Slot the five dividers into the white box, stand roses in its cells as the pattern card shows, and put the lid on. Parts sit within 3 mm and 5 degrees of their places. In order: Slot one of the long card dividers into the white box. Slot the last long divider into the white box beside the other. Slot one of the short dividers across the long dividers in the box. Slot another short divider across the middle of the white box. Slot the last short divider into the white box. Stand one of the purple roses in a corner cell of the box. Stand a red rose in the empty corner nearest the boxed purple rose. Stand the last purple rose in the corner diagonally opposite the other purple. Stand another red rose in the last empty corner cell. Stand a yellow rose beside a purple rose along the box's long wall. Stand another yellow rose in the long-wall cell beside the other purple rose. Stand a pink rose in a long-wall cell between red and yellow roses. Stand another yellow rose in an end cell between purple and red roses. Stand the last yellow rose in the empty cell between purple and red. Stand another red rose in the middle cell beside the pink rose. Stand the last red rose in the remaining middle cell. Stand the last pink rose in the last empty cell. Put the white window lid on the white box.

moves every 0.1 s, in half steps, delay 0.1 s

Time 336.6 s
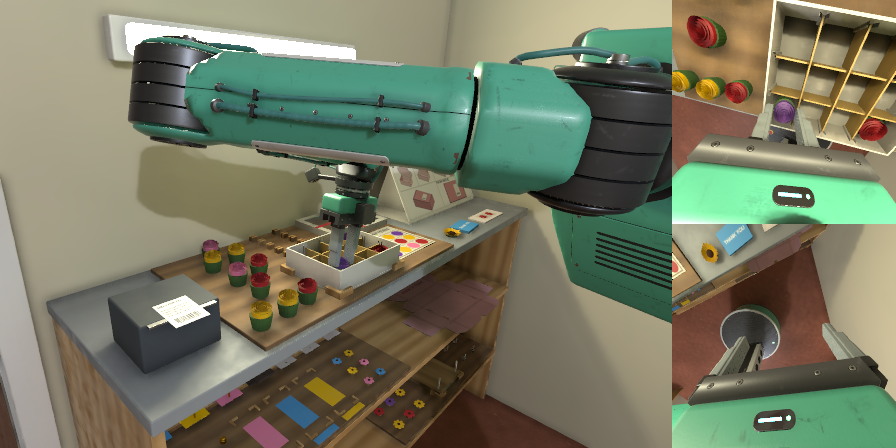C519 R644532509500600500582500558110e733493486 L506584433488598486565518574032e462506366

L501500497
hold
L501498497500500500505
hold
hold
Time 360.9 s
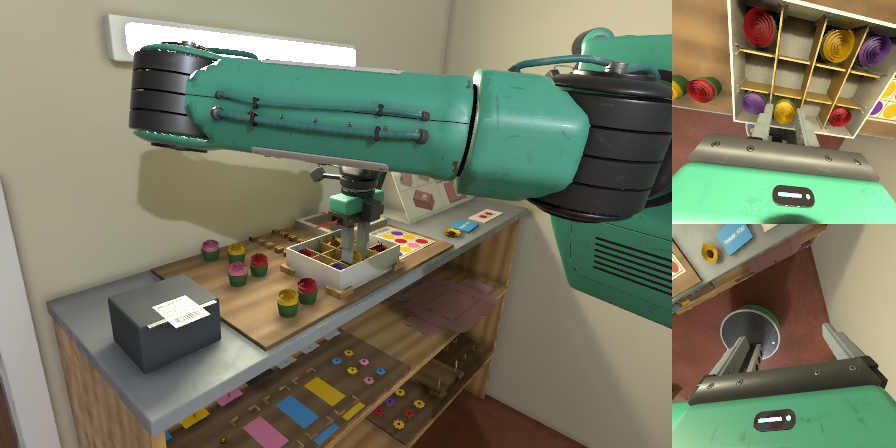C519 R644531509499600500582500558110e733494486 L513584441500600500566500575033e462507366

hold
hold
L499498498
L499498498500500500505
hold
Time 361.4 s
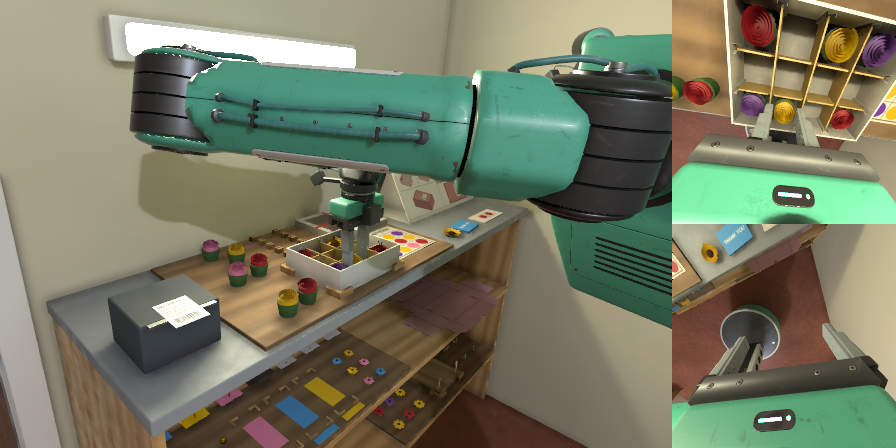C519 R644531509500600500582500558110e733494486 L513585441500600500566500575037e462508366

hold
hold
L499496498
L497486497
L490474496
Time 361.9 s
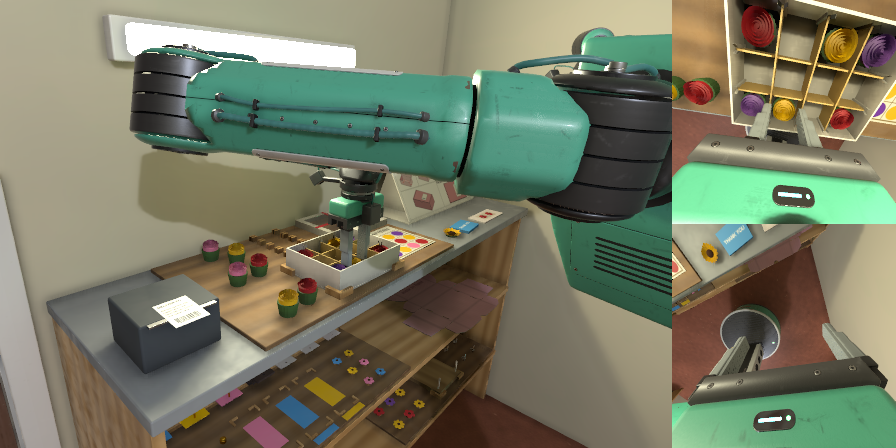C519 R644531509500600500582500558110e733494486 L513584441500600500566500575038e462507366

L474468494500490500500
L452470489500480500507
L434482486500472500500
L425494485500468500500
